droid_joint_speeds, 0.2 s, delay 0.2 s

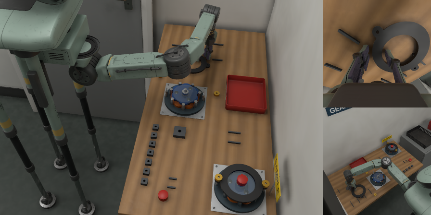R joints 5 101 -93 84 -76 89 -49, 672 352 24, -6 0 -100, -79 -61 5, 43. Torso joints 594. Base. Camera 666 -957 1140, -10 65 -76, 99 15 0

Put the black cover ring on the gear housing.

[0.00, 0.00, 0.00, 0.00, 0.00, 0.00, 0.00, 0.87, 0.000, 0.000, 0.000, 0.00]
